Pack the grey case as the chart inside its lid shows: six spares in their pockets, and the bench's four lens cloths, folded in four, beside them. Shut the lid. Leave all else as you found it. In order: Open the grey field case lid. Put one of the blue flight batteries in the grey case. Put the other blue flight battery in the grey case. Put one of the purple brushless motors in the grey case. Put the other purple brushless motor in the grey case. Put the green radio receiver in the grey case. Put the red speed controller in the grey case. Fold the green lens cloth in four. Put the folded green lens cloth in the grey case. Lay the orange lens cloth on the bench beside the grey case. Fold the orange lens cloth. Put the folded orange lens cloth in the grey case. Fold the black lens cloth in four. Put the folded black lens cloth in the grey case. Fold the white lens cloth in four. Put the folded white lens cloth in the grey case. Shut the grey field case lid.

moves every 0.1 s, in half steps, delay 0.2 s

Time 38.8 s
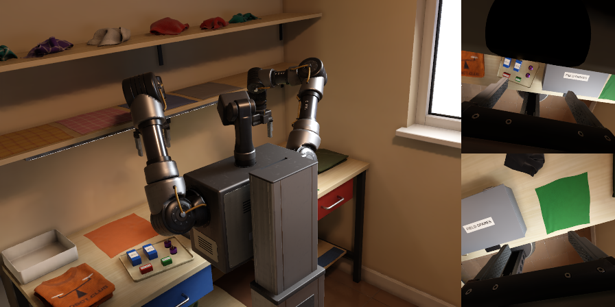C521 R521663706500600500577500564110e572586671 L417643641500600500577500564110e429568568

hold
R500496500 L500496500
R500488500e500490500 L500490500e500490500
R500478500e500478500 L500478500e500478500
R501468498e502468501 L501468498e498466499
R501460498e500460500 L501460498e500460500
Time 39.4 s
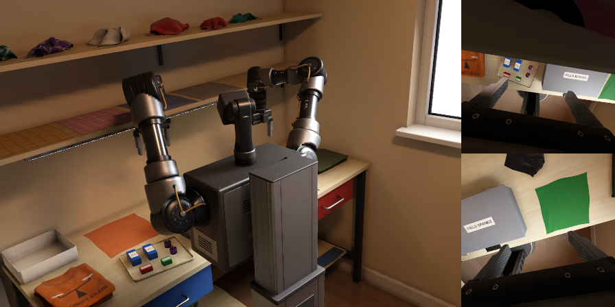C521 R521661707500600500577500564110e572585671 L417641641500600500577500564110e429568568

R498450499e499454497 L501450498e503456499
R498448499e497452497 L500448500e503456499
R500450500e499454497 L500450500e503456499
R500456500e500456500 L498456499e502456501
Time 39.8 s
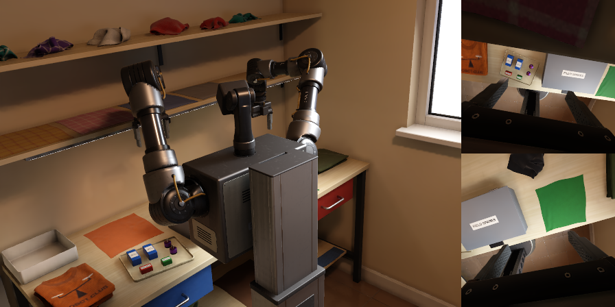C521 R521652706500600500577500564110e572577671 L417632641500600500577500564110e429560568

R500456500e500456500 L500456500e500456500
R500456500e500456500 L500458500e500456500
R500456500e500456500 L500456500e500456500
R501456498e500456500 L500454500e500456500
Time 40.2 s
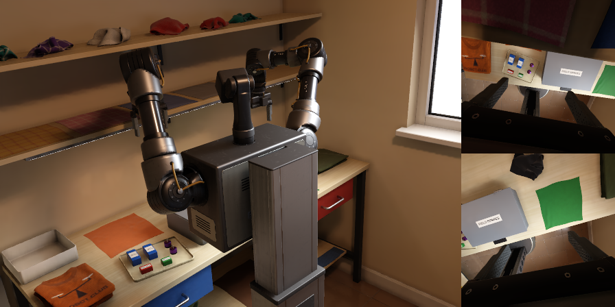C521 R521642706500600500577500564110e572567670 L417622641500600500577500564110e430550568

R501458498e500458500 L500458500e498456499
R500458500e500458500 L501458498e498458499
R500458500e500458500 L498458499e498458499
R500458500e500458500 L500458500e500458500
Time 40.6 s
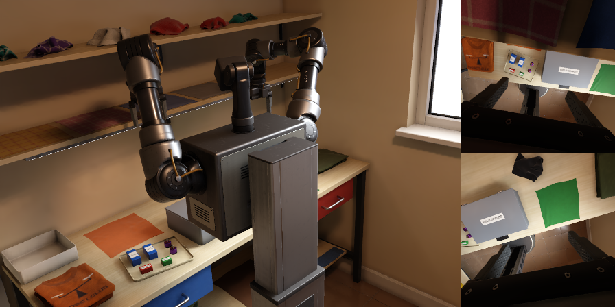C521 R521633706500600500577500564110e572558670 L417613641500600500577500564110e430541568

R498456499e500458500 L500458500e500456500
R498456499e500458500 L501458498e500456500
R501460498e500458500 L500458500e500458500
R500460500e500458500 L500458500e500458500
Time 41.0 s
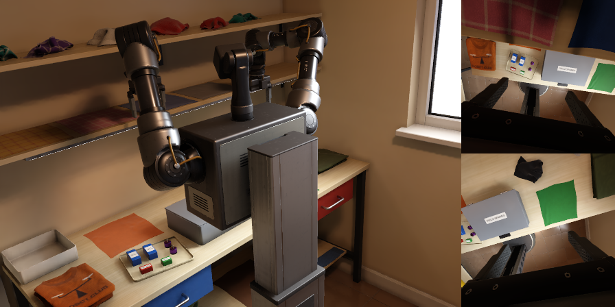C521 R521624706500600500577500564110e572549670 L417604641500600500577500564110e430532568

R500456500e500458500 L500456500e500458500
R500456500e500458500 L498458499e500458500
R500458500e500458500 L498458499e500458500
R500462500e501460503 L501462498e497458501
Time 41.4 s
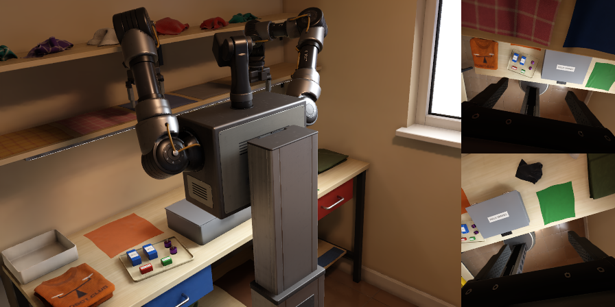C521 R521615706500600500577500564110e572540670 L417595641500600500577500564110e430523568

R501472498e502464505 L501472498e495460502
R501482498e502476505 L500482500e495472502
Le499490502
hold
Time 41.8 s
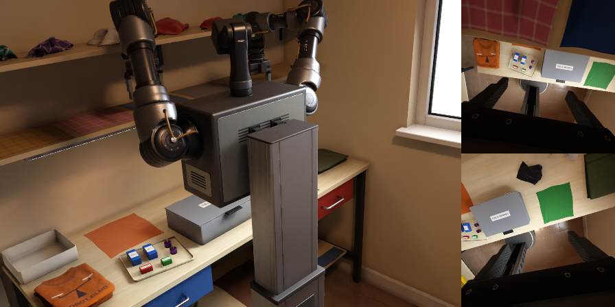C521 R521608706500600500577500564110e572532671 L417588641500600500577500564110e429514568

hold
hold
hold
hold
R500502500
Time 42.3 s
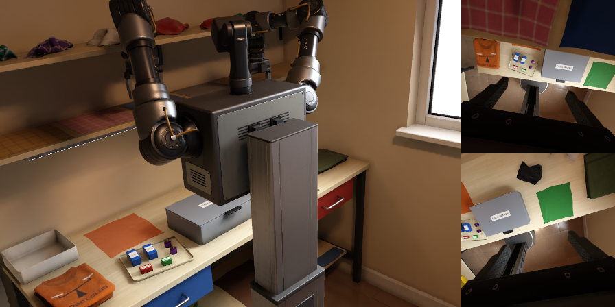C521 R521608706500600500577500564110e573531671 L417588641500600500577500564110e429513568

R503508503499496502500
R506516507498492504500
R509526510499490508500
R511536511498488510500
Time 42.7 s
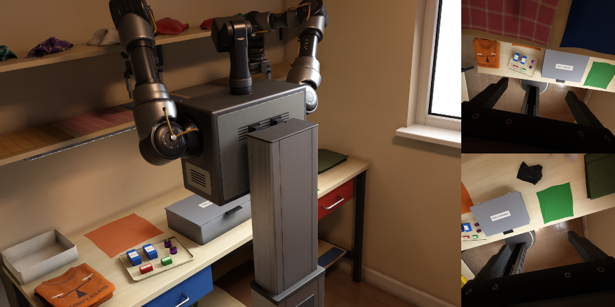C521 R521609707500600500576500565110e573531671 L417588641500600500577500564110e429513568

R515544511497484512500
R515554511498482514500
R515564511498478519500e549548512
R513572510500476522500
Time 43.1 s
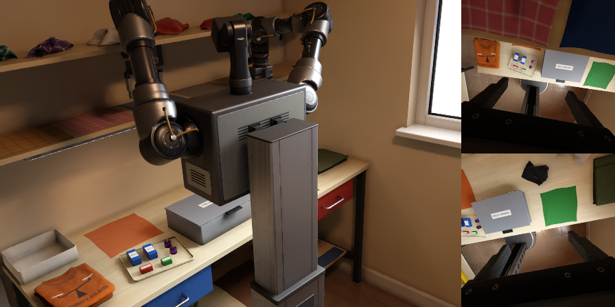C521 R523616709493600498570506571110e579537674 L417588641500600500577500564110e429513568

R513578505501476524500
R511586500502476527500
R509594495503474529500
R505598487506476531500e567588496
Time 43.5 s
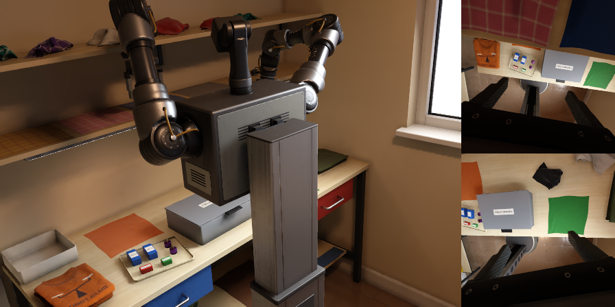C521 R526631711479598495556516582110e590549677 L417588641500600500577500564110e429513568

R500600480507476534500
R494598473510478537500
R489600465514482539500
R483596458517486538500
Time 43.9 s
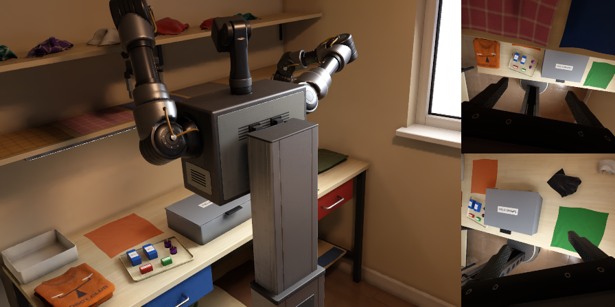C521 R527651709459591492535524591110e603568677 L417588641500600500577500564110e429513568

R477590453518490538500
R471586446520494539500e546626448
R463578443521498537500e540628437
R460570440523504534500e533628427
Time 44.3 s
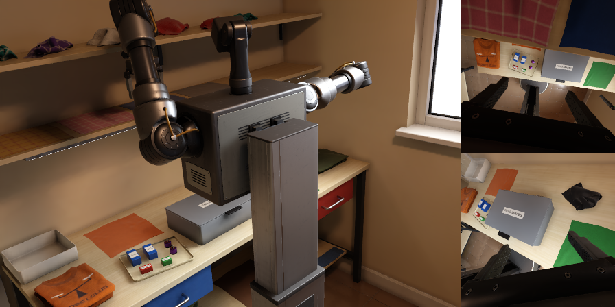C521 R524671701437577495518521596110e616594670 L417588641500600500577500564110e429513568

R459562439523510532500e525628417
R461554438524514530500e516622407
R460544440522518525500e507614403
R460538440520522519500e498608397
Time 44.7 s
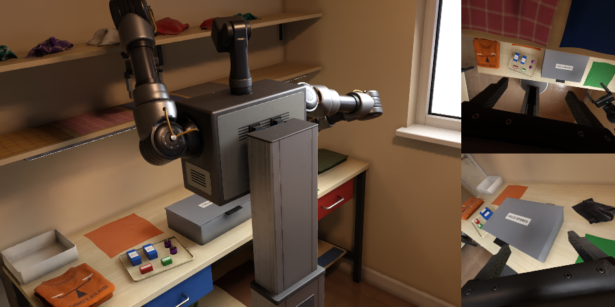C521 R516687688419559507516510598110e623620656 L417588641500600500577500564110e429513568

R463530443517524516500e489600393
R465526444514526513500e480594389
R469522445512528507500e474584389
R473518447507528503500e466574390
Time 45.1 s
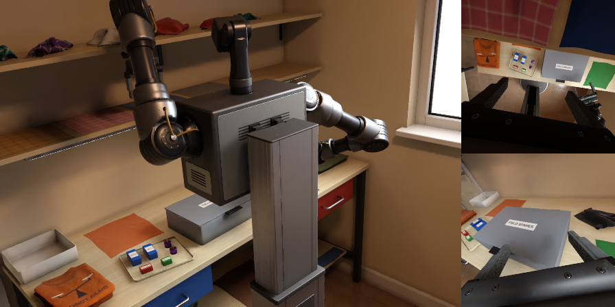C521 R508695676414543527530499595110e623643635 L417588641500600500577500564110e429513568

R474516448504528502500e461564392
R476514449501526498500e455556396
R477512451497524497500e451548401
R479510452495522496500e450538407
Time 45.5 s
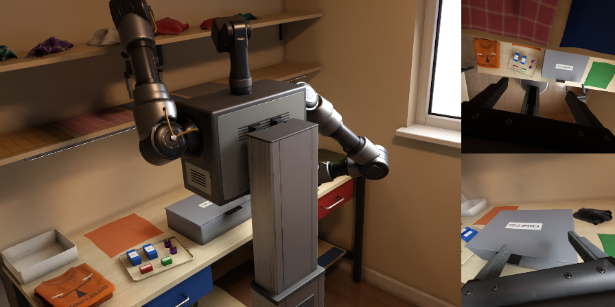C521 R502699665420538547548495587110e616659612 L417588641500600500577500564110e429513568

R482508455493520495500e451530416
R484508456492518494500e451524421
R484506461492514494500e452520429
R485504463492512494500e456514440
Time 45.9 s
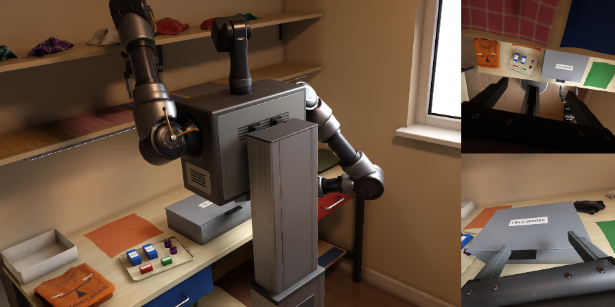C521 R498701655430542558562495579110e606667592 L417588641500600500577500564110e429513568

R485504468491510496500
R488502471491508496500
R489502476493506497500
R491500481493504497500e476504475
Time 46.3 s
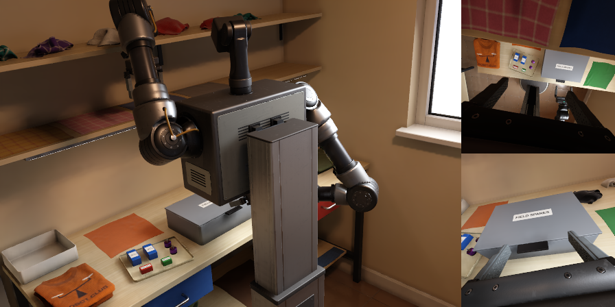C521 R495703647437549561569498573110e598670579 L417588641500600500577500564110e429513568

R495500487494504498500e486504487
R497500492e492502492
Re498500495
hold
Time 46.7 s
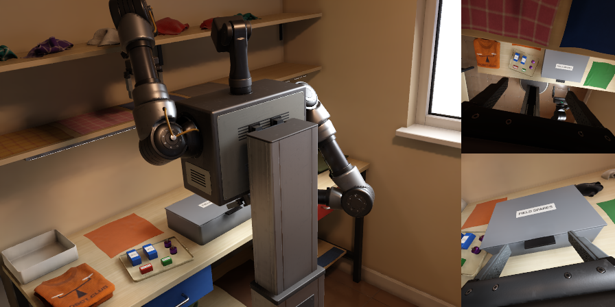C521 R493703643441553560571500570110e592671573 L417588641500600500577500564110e429513568

hold
R500496500 L500496500
R500482500e502484501 L500482500e500484500
R500464500e502464501 L500464500e501466498
R500452500e501454498 L501452498e501454498
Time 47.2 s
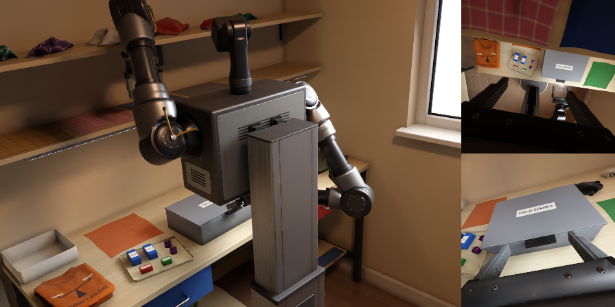C521 R493703642441553561571500570110e592671572 L417588641500600500577500564110e429513568

R500448500e500454496 L501448498e503454499
R500450500e501454498 L501450498e503454499
R500462500e504454502 L500460500e499456502
R500478500e505466504 L500478500e495468502
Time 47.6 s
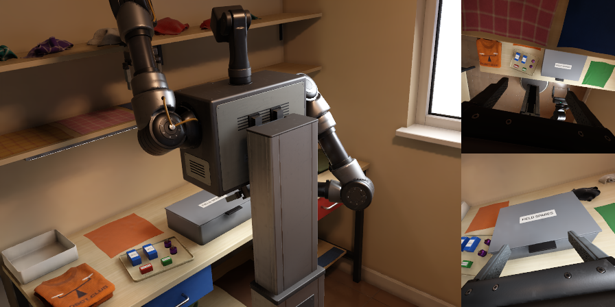C521 R493693642441553561571500570110e592663572 L417578641500600500577500564110e430505568

Re503484503
hold
hold
hold
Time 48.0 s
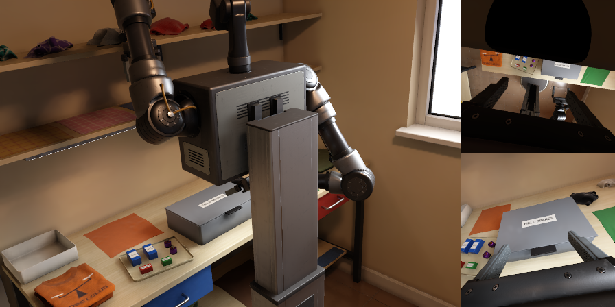C521 R493688642441553561571500570110e592656573 L417573641500600500577500564110e429498568

hold
R500508500493504512460 L500498500
R500516500485508524460
R499520502481510529460
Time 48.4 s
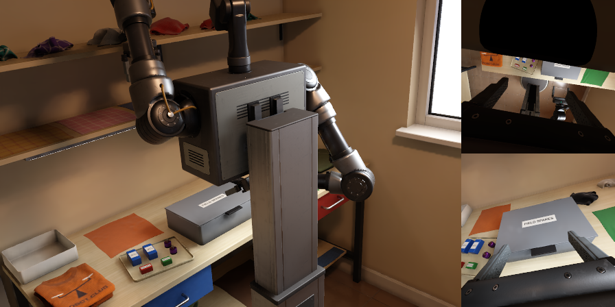C521 R493688642441553561572501570110e592656573 L417573641500600500577500564110e429498568

R499520502480512531460
R500520500480512531460
R500520500481510529469
R500520500481510529500
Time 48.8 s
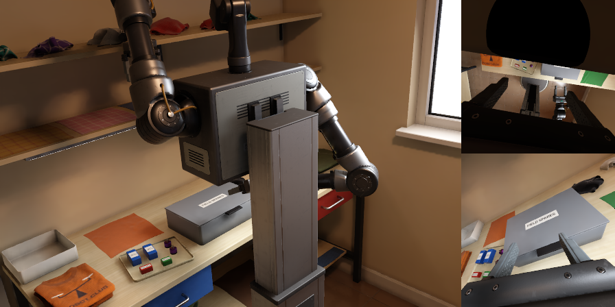C521 R493692643435548559574525562070e597656579 L417573641500600500577500564110e429498568

R499520502481512529500
R499520502481512529500
R501518503481512529500
R501518503481510529500
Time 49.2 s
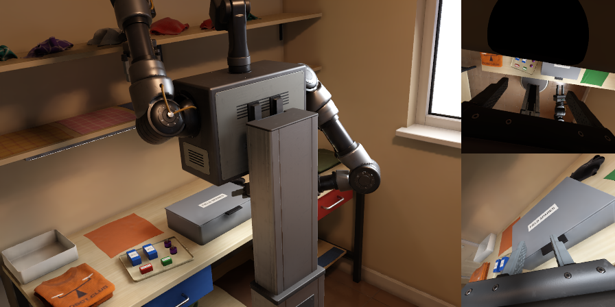C521 R493697643430542558571549551047e600655583 L417573641500600500577500564110e429498568

R499518502481510529500
R499520502481512529500
R500520500481512529500
R502520501481512529500
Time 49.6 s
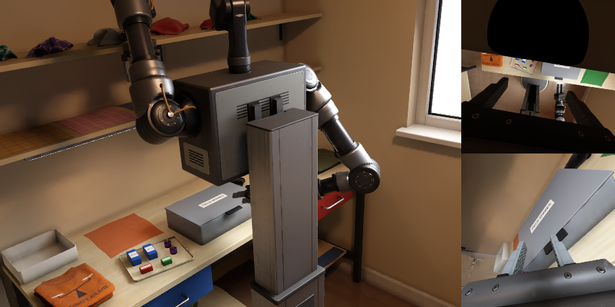C521 R493700643427535558562569537047e600655584 L417573641500600500577500564110e429498568

R501520503481512529500
R501518503481510529500
R501518503481510529500
R502520501481512529500
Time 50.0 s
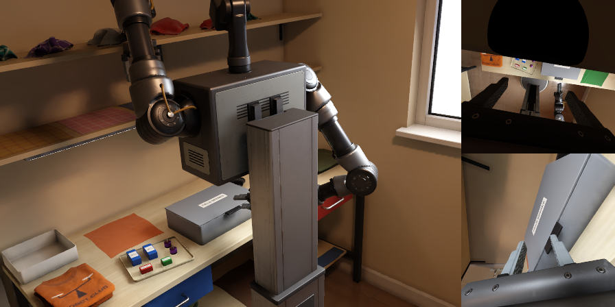C521 R493705644425527561548585521047e598656582 L417573641500600500577500564110e429498568

R503520503481512529500
R503520503482512527500
R501520503481512529500
R501520503481512529500
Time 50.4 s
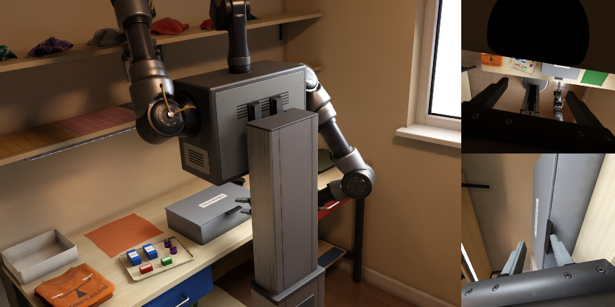C521 R494709645425520563530595506047e594658580 L417573641500600500577500564110e429498568

R501518503482510527500
R502512501488506517500
hold
hold
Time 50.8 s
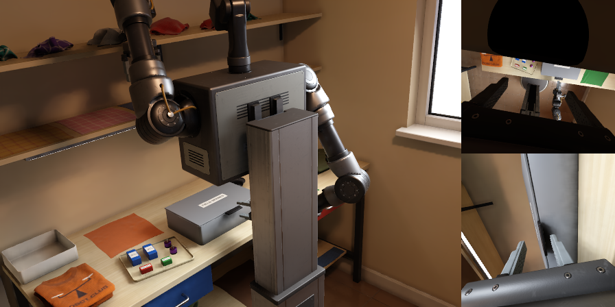C521 R494713645427514567511599491047e588660577 L417573641500600500577500564110e429498568

hold
R488498512
R476496525
R470494531
R472494529
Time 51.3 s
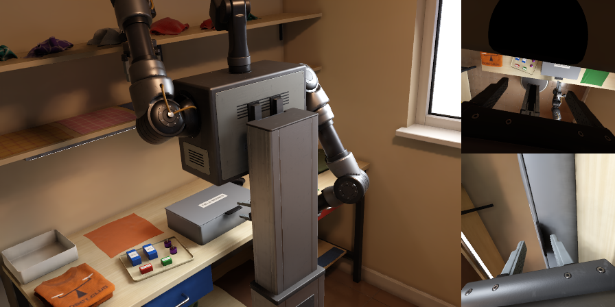C521 R493713646427514567510599490047e587660577 L417573641500600500577500564110e429498568

R483490519
R495484507
R501480498
R500476500
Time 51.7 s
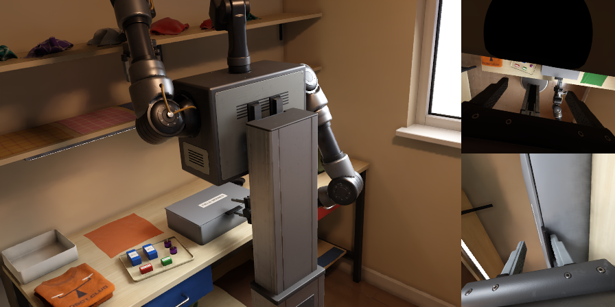C521 R488711651427514567510599490047e584663580 L417573641500600500577500564110e429498568

R500474500
R500468500
R500464500e514494502
R498458504
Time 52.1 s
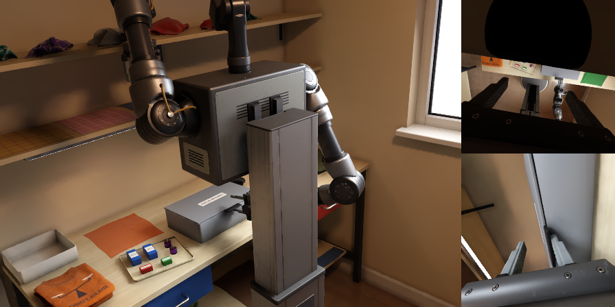C521 R487707652427514567510599490047e585662579 L417573641500600500577500564110e429498568

R496452505
R492444508
R488438512
R487434516
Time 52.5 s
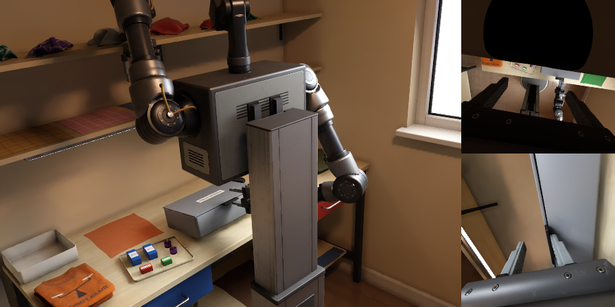C521 R487699652427514567510599490048e588661580 L417573641500600500577500564110e429498568

R481430520499500497500
R477436523
R485460515499500497500
R492486508
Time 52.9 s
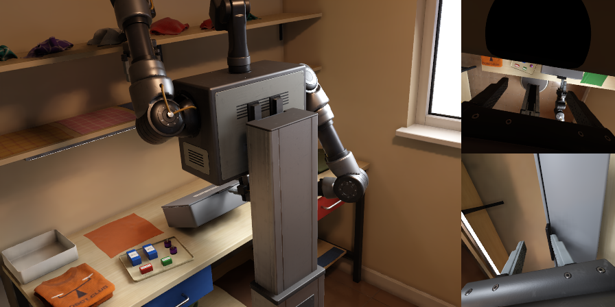C521 R483686656427515567511599489047e588661580 L417573641500600500577500564110e429498568

hold
hold
R501500498
L501500498500500500460
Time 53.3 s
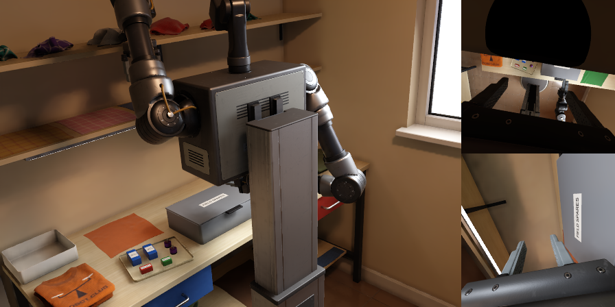C521 R481681658427517567512599489047e587662582 L417573641500600500577500564110e429498568

R509510489 L496520483504500502460
R524524475502502501500 L487552460507500505460
R532536466501502503500 L482574440508500506460
R533540464501502503500 L482578436508500506460e440498462
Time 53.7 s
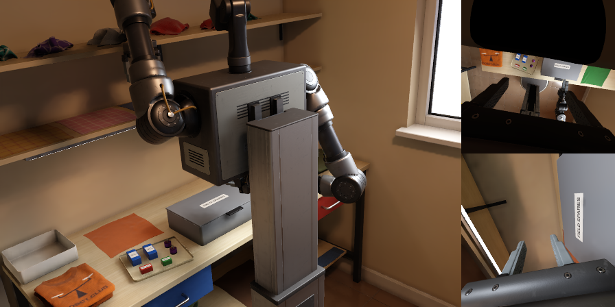C521 R482682657427517567512599489047e587662581 L417574640500600501577500564101e428498567

R529542469 L482578440509500508460e421514471
R526546474502502501500 L480582450509500508460e408530480
R521550481 L478584460508500508460e410540492
R516552483502500501500 L477588466508500508471e425542503
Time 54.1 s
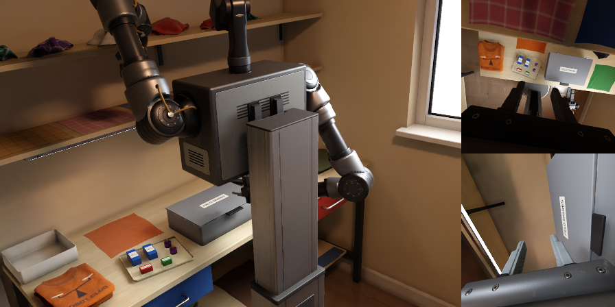C521 R489690650428515568510599490047e591658576 L413590627494600507577500564043e416497559

R513554484 L477588473509500508500e432548512
R513556484 L475588476509500508500e436554516
R510560487 L474588480511500509500e436564523
R507560490 L474588485511500509500e441568525
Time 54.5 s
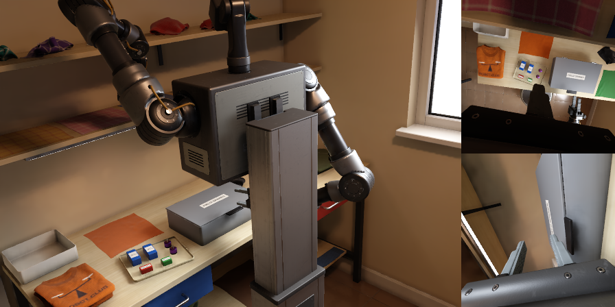C521 R492701646428513568510599491047e591658574 L409609620489598513577500564000e399506559

R505548493 L473592486511500509500e440578529
L473592486509500508500e438592528
R500504500 L476592485511500509500e444594528
L476594485511500509500e448602526
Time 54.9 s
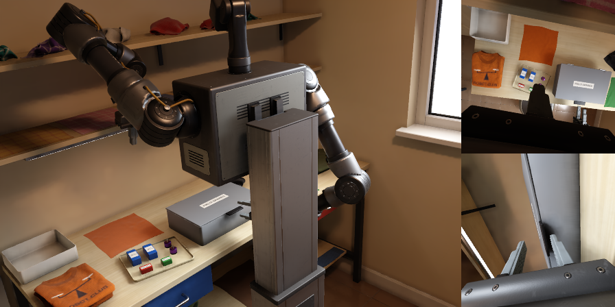C521 R494712644428513568510599491047e588660575 L403628616483596521577500564000e386521564

L477594488511500509500e455606524
L478594491511500509500e456616516
L479598493511500509500e464618513
L480598496511500509500e476610511
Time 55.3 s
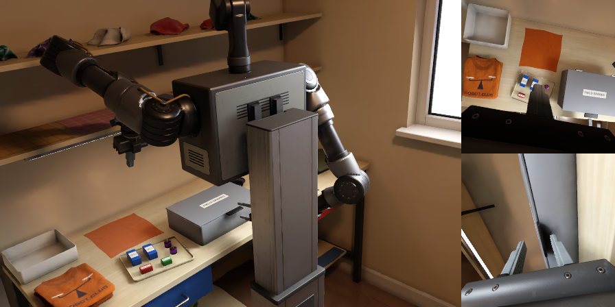C521 R494713644428514568510599491047e588660575 L398647613477593528577500564000e375542569

R500500500 L482594497511500509500
L484590497509500508500e493582510
L487574501508500506500e513538530
L493542501505500504500e519506528
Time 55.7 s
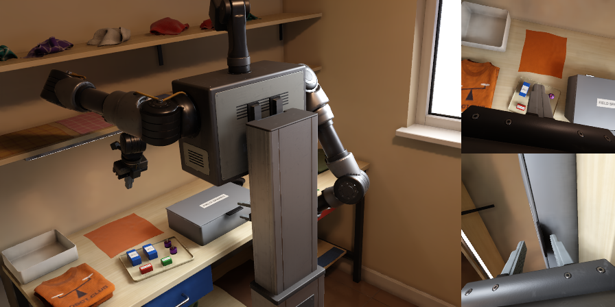C521 R494713644428514568510599491047e588660575 L394668612471589535577500564000e369566572

Le511494515
hold
hold
hold
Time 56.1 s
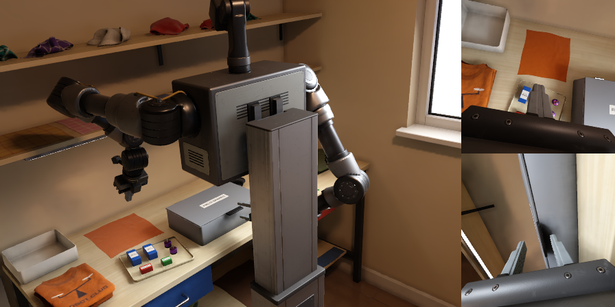C521 R494713644428514568510599491047e587660575 L392678612468587538577500564000e371570576

L498500499
hold
L504500502503498499500
L511502505504494495500
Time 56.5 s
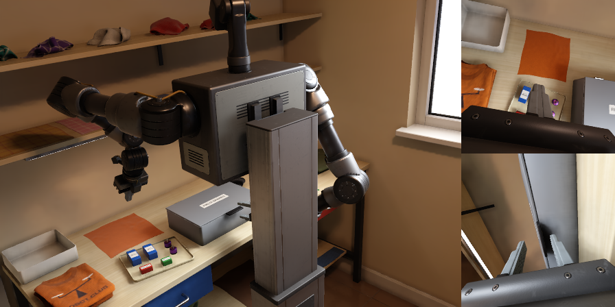C521 R494713644428514568510599491047e587659575 L392678612468587538577500564000e371570576

L518506510506490492500
L526508515510486487500
L535508519512482481500
L545510521514476478500e501532503
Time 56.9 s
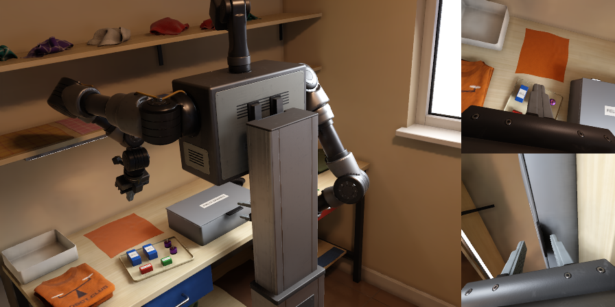C521 R494713644428514568510599491047e587659575 L394678613469587539574496567000e372571576

L553510525516472472500
L560510528520466469500
L565508532519462465500e505546504
L572508535520458458500
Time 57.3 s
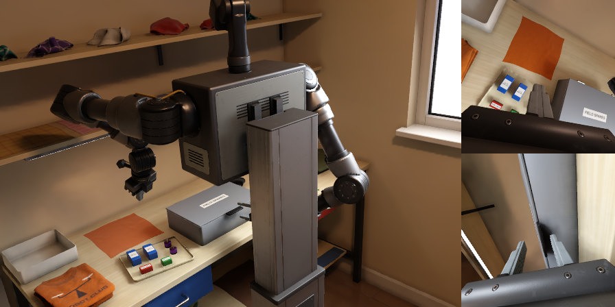C521 R494713644428514568510599491047e587660575 L403680618476587544561478576000e372577577

L576506537522452453500
L577502539522446448500e507558499
L579498538522442444500e509566495
L579492540519438441500e509570493
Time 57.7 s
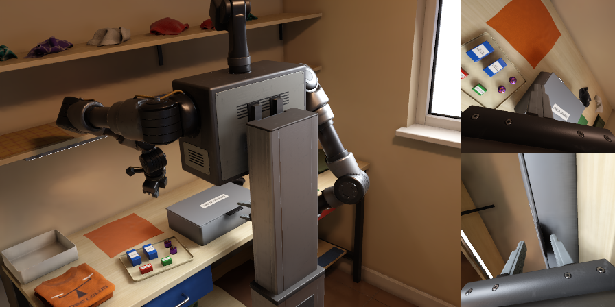C521 R494713644428514568510599491047e587660575 L417682625486585551525453585000e373587578

L577488539519434436500e512570492
L573486542516430431500e514572488
L568484540514426426500e517574486
L559478540513422423500e519574482
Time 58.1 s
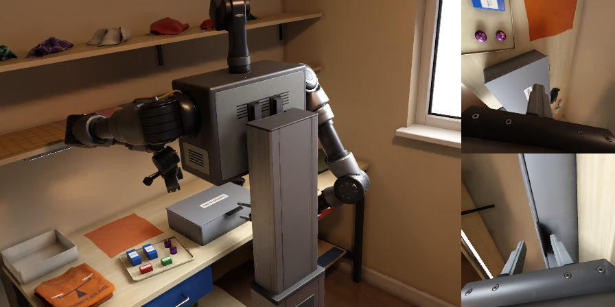C521 R494713644428514568510599491047e587660575 L433681634497581559465444575000e376601578

L551476539512420420500e523576477
L541476537509418419500e525576476
L531478535506416415500
L519480532506414415500
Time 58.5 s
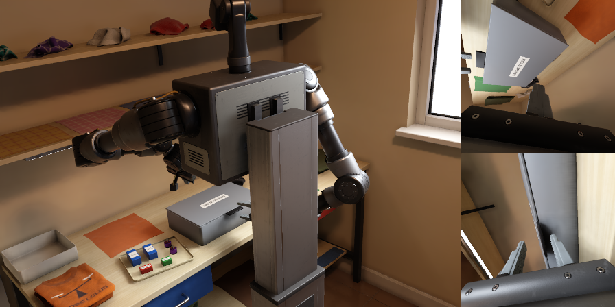C521 R494713644428514568510599491047e587660575 L446677642504574567409475533000e380616575

L507484529504414415500
L496486524502412414500
L485492520501412416500e535564465
L477498514500412418500e535560463
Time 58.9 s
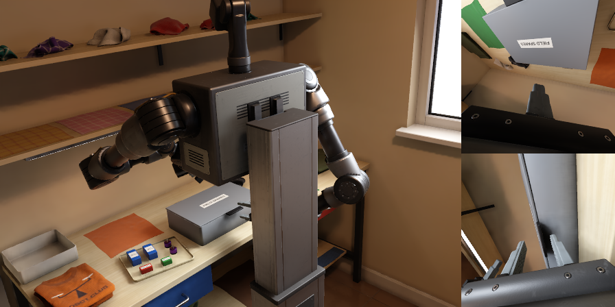C521 R494713644428514568510599491047e587660575 L450673649504568573410534473000e386632569

L467504510500412418500e535558458
L462512503499412421500e536554457
L456520496499414426500e536550457
L455524489500414428500e536546457
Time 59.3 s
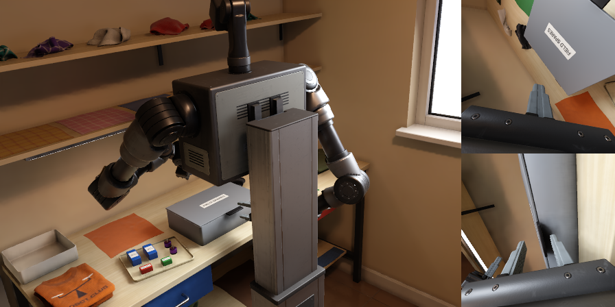C521 R494713644428514568510599491047e588660575 L446672653498567574476571434000e394645561

L451530483499416432500e534542456
L450532479498420438500e533536458
L451536473498424445500e531532459
L454540470500428450500e530530461
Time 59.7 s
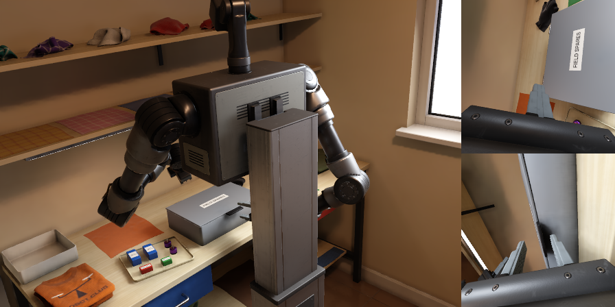C521 R494713644428514568510599491047e588660575 L436678651490571570554563444000e402655552

L458540467498432454500e527526462
L459540463498436458500e528522464
L463536465498440464500e525518467
L467534464497448471500e521516472
